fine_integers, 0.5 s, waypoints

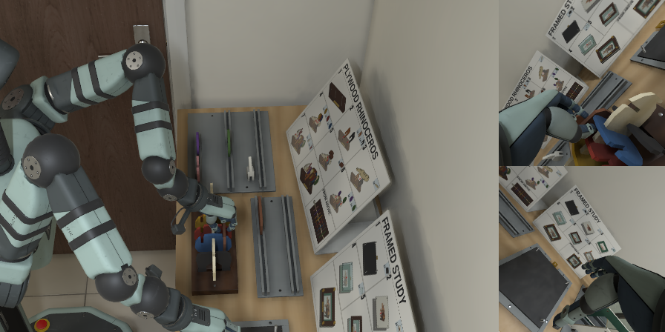R 455 -309 258, 0 0 -100, 100 0 0, 81, tips 13 -10 103, 18 89 104, 3 90 105, -11 90 102. L 497 34 126, 6 4 -100, -100 -3 -7, 6, tips 12 -26 105, 13 -52 105, 6 -37 59, -8 -33 55. Base. Camera 473 -968 1522, 5 65 -76, 100 -7 1
45465,-30889,25765,-22198,-22199,11,8060,1252,-1034,10330,1776,8897,10428,330,8961,10529,-1055,8988,10218,49657,3406,12562,-22063,21302,-252,557,1248,-2624,10472,1290,-5195,10542,555,-3687,5937,-816,-3343,5477,0,0,0

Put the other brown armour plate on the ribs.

45437,-30917,25771,-22206,-22207,5,8060,1251,-1032,10330,1776,8896,10428,329,8961,10529,-1056,8987,10219,52078,5800,15357,-22136,21563,-207,933,1242,-2382,10472,1273,-5431,10600,557,-3686,6264,-819,-3344,5526,-9,-1,0
